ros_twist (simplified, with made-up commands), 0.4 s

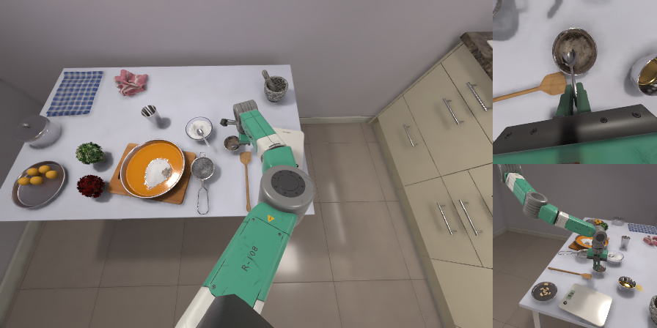R 545 270 79, 2 7 -100, 78 62 5, 8. Camera 245 33 767, 29 22 -93, 60 -80 0

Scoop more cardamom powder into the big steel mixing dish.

twist: {linear: {x: -0.002, y: -0.016, z: -0.026}, angular: {x: 0.36, y: 0.22, z: -0.12}}
gripper: {position: 0.005}
